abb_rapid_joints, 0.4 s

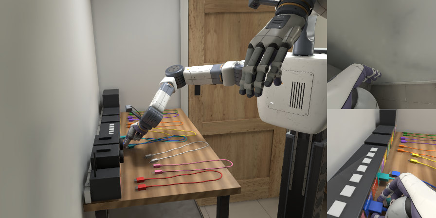R joints 75 71 -98 101 -141 95 -5, 503 -554 38, 49 -31 -81, -57 -82 -3, 14, tips 15 24 124, 16 61 126, 6 45 63, -10 43 56, -22 42 51. L joints 112 35 -72 85 77 -98 47, 602 170 432, 0 0 -100, -100 0 0, 96, tips 15 12 123, 21 -106 124, 4 -106 125, -13 -107 122, -28 -104 102. Torso joints 695. Base. Camera 1104 462 551, -61 -74 -29, -77 64 -2
T_ROB_R: MoveAbsJ [74.6,71.2,-97.6,100.8,-140.7,94.9,-4.9], vmax, fine, tool0;
T_ROB_R: g_MoveTo 14.0;
T_ROB_R: Set_thumb [15.3,24.2,123.7];
T_ROB_R: Set_index [16.4,61.3,125.9];
T_ROB_R: Set_middle [6.1,45.1,63.0];
T_ROB_R: Set_ring [-9.8,43.1,56.4];
T_ROB_R: Set_little [-22.0,42.0,51.3];
T_ROB_L: MoveAbsJ [111.5,35.0,-71.7,85.1,76.5,-97.9,47.1], vmax, fine, tool0;
T_ROB_L: g_MoveTo 96.0;
T_ROB_L: Set_thumb [15.1,12.0,123.1];
T_ROB_L: Set_index [21.1,-105.7,124.2];
T_ROB_L: Set_middle [4.0,-106.2,125.3];
T_ROB_L: Set_ring [-12.5,-106.9,121.5];
T_ROB_L: Set_little [-28.1,-104.4,102.2];
Set_torso [694.9];
Set_base [0.0,0.0,0.0];

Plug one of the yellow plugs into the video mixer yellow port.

T_ROB_R: MoveAbsJ [75.8,75.0,-96.7,107.8,-140.2,98.8,-4.4], vmax, fine, tool0;
T_ROB_R: g_MoveTo 20.0;
T_ROB_R: Set_thumb [15.2,22.3,124.8];
T_ROB_R: Set_index [15.1,71.8,125.3];
T_ROB_R: Set_middle [6.1,43.1,72.3];
T_ROB_R: Set_ring [-9.8,40.6,63.4];
T_ROB_R: Set_little [-21.9,40.5,56.2];
T_ROB_L: MoveAbsJ [111.6,35.1,-71.7,85.1,76.6,-97.9,47.1], vmax, fine, tool0;
Set_base [-0.1,0.1,0.0];
